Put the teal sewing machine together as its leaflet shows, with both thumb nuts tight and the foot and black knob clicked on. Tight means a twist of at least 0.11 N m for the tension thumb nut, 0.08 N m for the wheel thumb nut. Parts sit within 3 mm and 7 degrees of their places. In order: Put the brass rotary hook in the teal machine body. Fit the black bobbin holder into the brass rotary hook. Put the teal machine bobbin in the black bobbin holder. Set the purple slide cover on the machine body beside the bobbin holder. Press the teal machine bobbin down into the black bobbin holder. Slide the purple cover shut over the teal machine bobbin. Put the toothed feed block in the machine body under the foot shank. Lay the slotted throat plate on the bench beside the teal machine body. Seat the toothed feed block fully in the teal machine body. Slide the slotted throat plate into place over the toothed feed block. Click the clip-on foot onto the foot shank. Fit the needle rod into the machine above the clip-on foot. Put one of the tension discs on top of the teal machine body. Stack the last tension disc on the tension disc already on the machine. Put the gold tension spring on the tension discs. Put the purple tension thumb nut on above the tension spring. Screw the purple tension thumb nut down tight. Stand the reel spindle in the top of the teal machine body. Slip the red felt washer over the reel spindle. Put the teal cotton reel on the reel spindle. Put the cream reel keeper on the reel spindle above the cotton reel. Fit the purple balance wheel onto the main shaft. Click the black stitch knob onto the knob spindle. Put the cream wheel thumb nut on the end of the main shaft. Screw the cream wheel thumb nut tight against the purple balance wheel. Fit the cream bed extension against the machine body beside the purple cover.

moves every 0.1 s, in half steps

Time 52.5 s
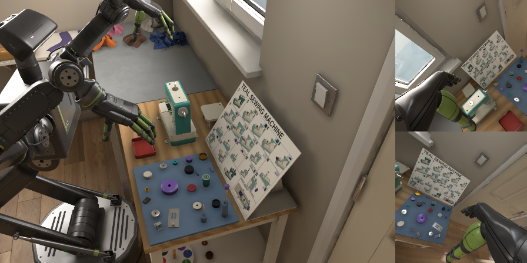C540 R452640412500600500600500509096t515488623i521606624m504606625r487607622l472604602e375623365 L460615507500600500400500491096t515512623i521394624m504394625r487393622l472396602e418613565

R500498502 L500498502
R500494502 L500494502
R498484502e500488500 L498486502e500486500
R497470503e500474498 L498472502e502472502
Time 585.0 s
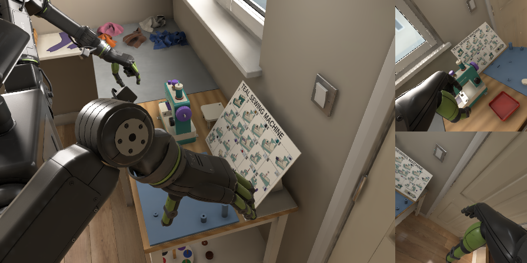C540 R500604327499600500596500530096t515488623i521606624m504606625r487607622l472604602e435587265 L432668522519598490402519502029t515484624i515423625m506457574r490460566l479461560e365572491

L498502502516518501500
L498504502510510500500
L500500502506504501500
L500498500
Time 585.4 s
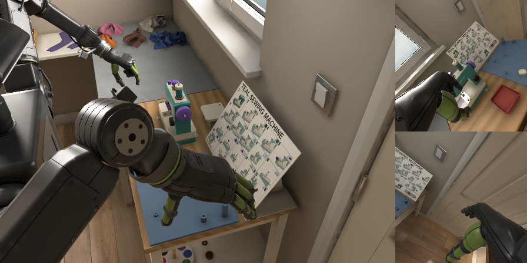C540 R500604327499600500596500530096t515488623i521606624m504606625r487607622l472604602e435587265 L431668522517598497402518513029t515484624i515423625m506457574r490460566l479461560e365572491

hold
hold
B500502500
B500509500
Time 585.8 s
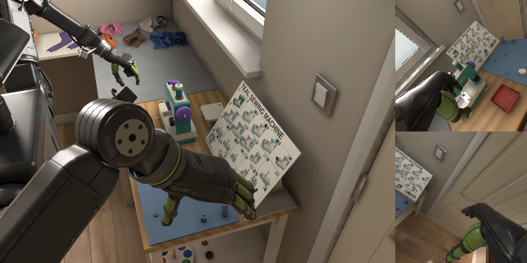C540 R500604327499600500596500530096t515488623i521606624m504606625r487607622l472604602e435587265 L431668522517599498402517513029t515484624i515423625m506457574r490460566l479461560e365572491

B500520500
B500531500
B500541500
B500549500
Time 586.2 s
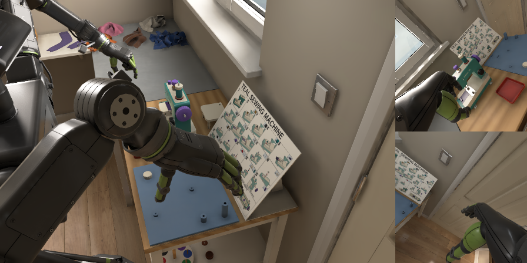C540 R496605342499600500596501530096t515488623i521606624m504606625r487607622l472604602e431586277 L427668537517599498402517513029t515484624i515423625m506457574r490460566l479461560e361572503

B500554500
B501556500
B501557500
B500555500
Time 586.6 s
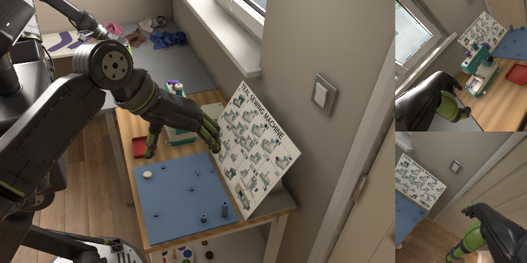C540 R489604363500600500595500530096t515488623i521606624m504606625r487607622l472604602e424587300 L420668558517598498402517513029t515484624i515423625m506457574r490460566l479461560e354572526

B500551500
B500545501
B500538501
B500528500
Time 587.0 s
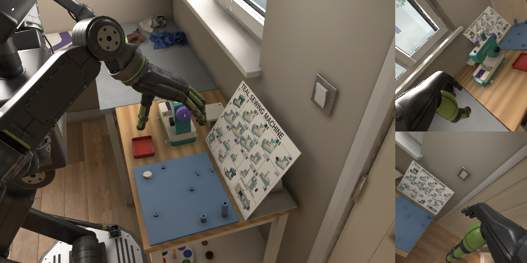C540 R483604385500600500595500530096t515488623i521606624m504606625r487607622l472604602e418587319 L413668579517598497402517512029t515484624i515423625m506457574r490460566l479461560e348572545

B500517500
hold
hold
hold
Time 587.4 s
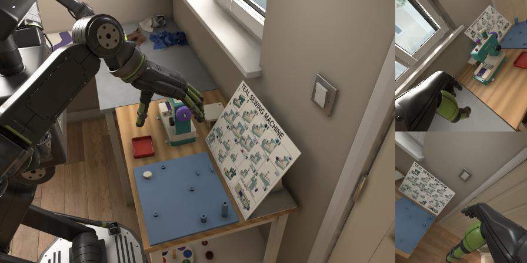C540 R482605386499600500595500530096t515488623i521606624m504606625r487607622l472604602e417588323 L413668581517599498402517512029t515484624i515423625m506457574r490460566l479461560e347571549

L500500500
hold
hold
hold
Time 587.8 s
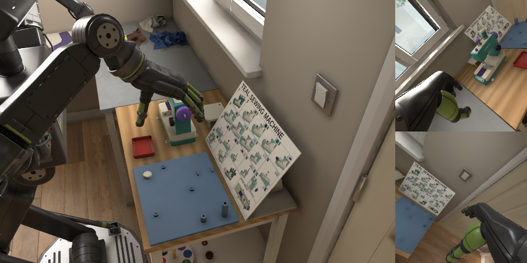C540 R482604386499600500595500530096t515488623i521606624m504606625r487607622l472604602e417587323 L412668581517598497402517512029t515484624i515423625m506457574r490460566l479461560e347572549

hold
hold
hold
R500502502504500501500
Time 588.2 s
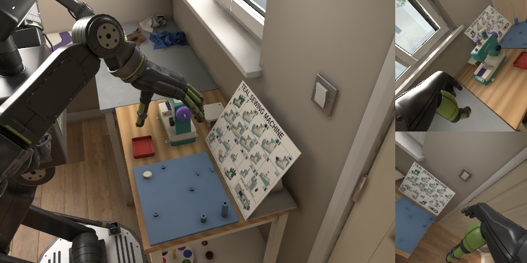C540 R482604386499600500595501530096t515488623i521606624m504606625r487607622l472604602e417587323 L413668581517599498402517512029t515484624i515423625m506457574r490460566l479461560e347572549

R500508508511502504500
R503516515523504509500e502514492
R505522524534506515500e503522488
R503526531545510520500e505532485
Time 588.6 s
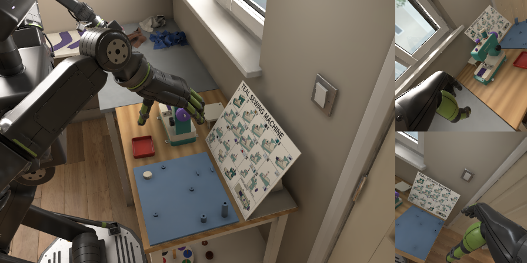C540 R482608391491598520596503527096t515488623i521606624m504606625r487607622l472604602e418590322 L412668581517598498402517512029t515484624i515423625m506457574r490460566l479461560e347572549

R504530540556514526500e508544481
R504526548566518535500e510550482
R505522552575520543500e512558482
R508514557583524553500e514568481
